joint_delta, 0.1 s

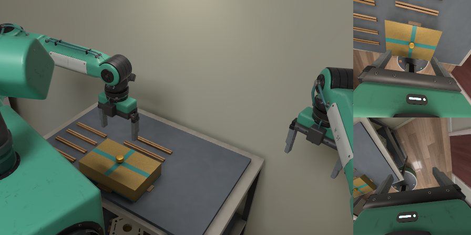R joints 102 45 -86 85 -82 104 -139, 647 -301 315, 0 0 -100, 0 -100 0, 110. L joints 102 54 -96 125 98 -89 -96, 462 218 205, 0 0 -100, 22 -97 0, 110. Torso joints 609. Base. Camera -39 -472 858, 61 55 -58, 70 -72 5

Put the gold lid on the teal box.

done
